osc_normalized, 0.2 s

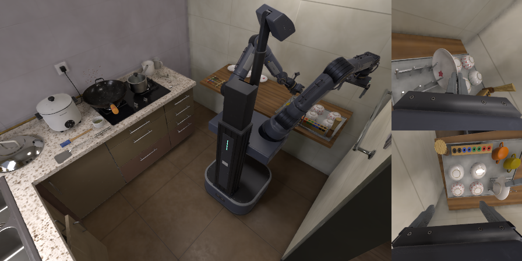R 463 -386 1016, 17 0 -98, 2 100 1, 110. L 481 -160 869, 40 -74 -53, -49 -67 56, 3. Base. Camera -914 -439 1782, 49 50 -72, 69 -73 -3

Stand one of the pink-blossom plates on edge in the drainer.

[0.000, 0.000, 0.000, 0.000, 0.000, 0.000, -1.00, -0.001, -0.002, -0.020, 0.000, 0.000, 0.000, 1.00, 0.000, 0.000, 0.000]
